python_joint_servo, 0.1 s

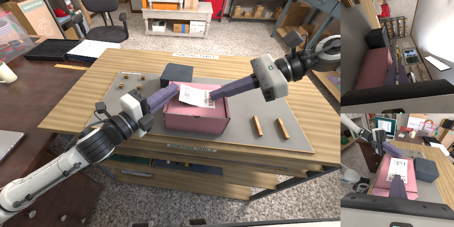R joints 91 71 -94 106 -43 51 -63, 463 -160 112, 15 81 -57, 98 -18 0, 0. L joints 25 36 -52 127 -5 -27 -44, 484 -33 125, 70 -72 0, 0 0 100, 8. Torso joints 280. Base. Head -3 50. Camera 146 -4 415, 64 -4 -77, -6 -100 0
right.servo_j([1.593, 1.237, -1.649, 1.858, -0.758, 0.899, -1.092])
right.gripper.move(0.000)
left.servo_j([0.441, 0.626, -0.914, 2.217, -0.084, -0.468, -0.771])
left.gripper.move(0.008)
torso.move(0.280)
base.move(0.000, 0.000, 0.000)
head.move(-0.057, 0.877)

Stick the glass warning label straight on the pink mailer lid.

right.servo_j([1.592, 1.233, -1.654, 1.856, -0.766, 0.901, -1.087])
left.servo_j([0.431, 0.785, -0.851, 2.261, -0.016, -0.384, -0.725])
left.gripper.move(0.009)
head.move(-0.055, 0.877)
